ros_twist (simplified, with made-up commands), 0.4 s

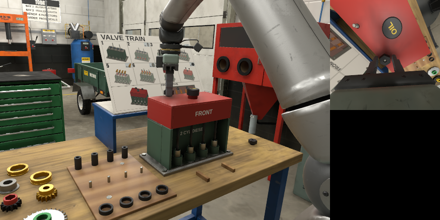R 600 -93 217, 0 0 -100, -85 53 0, 40. Base. Camera -55 367 366, 80 -54 -26, -55 -83 4

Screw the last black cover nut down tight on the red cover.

twist: {linear: {x: -0.017, y: -0.056, z: 0.081}, angular: {x: 0.00, y: 0.00, z: 0.31}}
gripper: {position: 0.040}
cmd_vel: {linear: {x: 0.000, y: 0.000}, angular: {z: 0.000}}
